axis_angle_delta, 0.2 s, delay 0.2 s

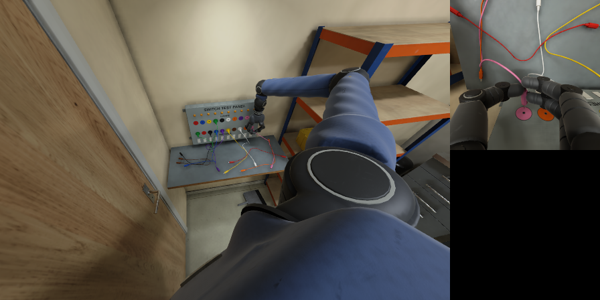R 601 -856 156, 4 -2 -100, 58 82 1, 0, tips 0 -13 160, 15 3 160, -15 13 161. Base. Head -44 46. Camera 112 -68 912, 49 -48 -73, -70 -72 0

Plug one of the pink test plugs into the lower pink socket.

position: 1.2 -0.8 -0.3; rotation: -0.30 -0.28 -0.91 0.8; thumb: 0.0 1.1 -0.7; index: 0.0 -0.8 -0.6; middle: 0.0 -1.0 -0.5
base: 0.0 0.0 0.0
